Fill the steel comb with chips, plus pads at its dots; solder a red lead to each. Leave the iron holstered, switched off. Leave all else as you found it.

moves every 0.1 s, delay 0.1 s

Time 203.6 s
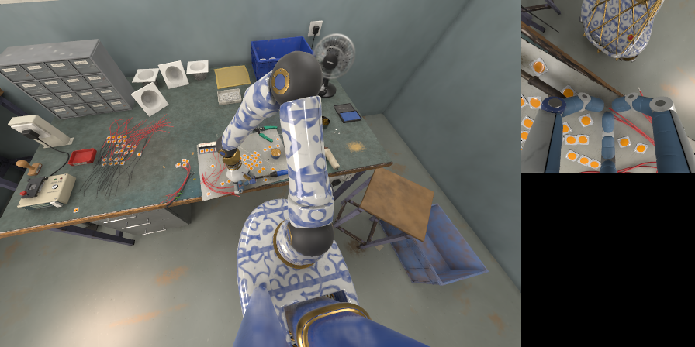C561 R480679332514598487405510469014t500485633i513507633m488507632e516551326

R493496500502489503500
R487498501504478506500m501500500
R483499501505472507500
R483499501504471508500
R483500501503471509500e505502503
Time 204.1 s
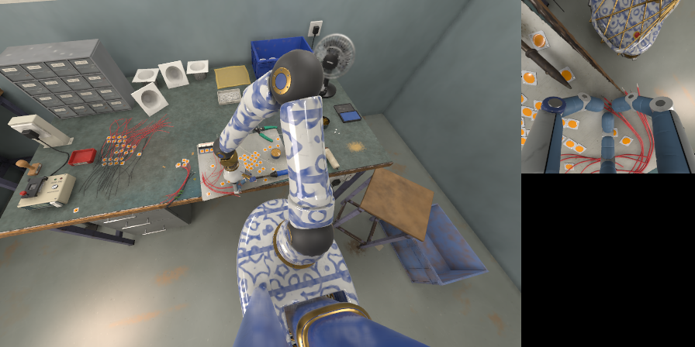C561 R476678333510599494416505446014t500485633i513507633m487507633e516550324

R484500501502474509500e507503505
R490500501502483505500e505502503
Re502501501
R500500500500499501500
hold
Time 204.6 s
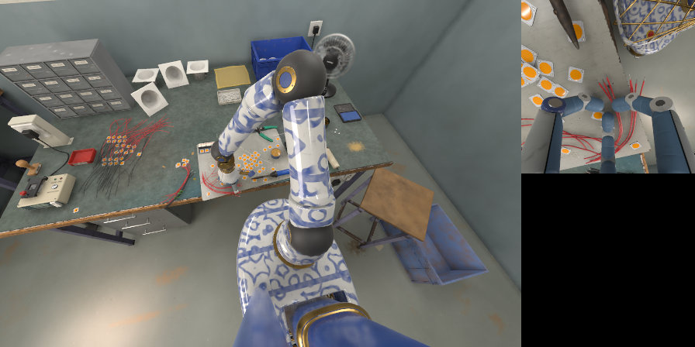C561 R469678333501600500440501420014t500485633i513507633m487507633e517551325

hold
hold
hold
R508499502504501501500
R516498504508502503500
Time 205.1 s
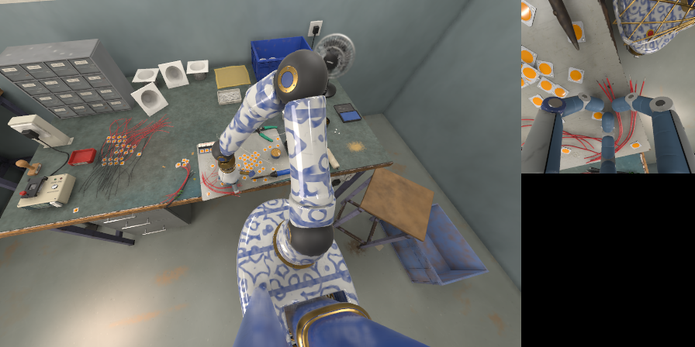C561 R469678334500600500440500420014t500485633i513507633m487507633e518551326

R520499505510503504500
R518502505510503504500
R511504503
R504504500
R501503501
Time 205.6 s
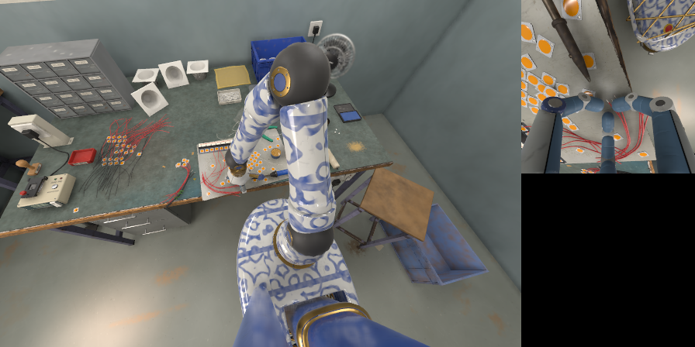C561 R477679336495599514437508423014t500485633i513507633m487507633e515544316

hold
hold
R501500497
R502500493
R503500492
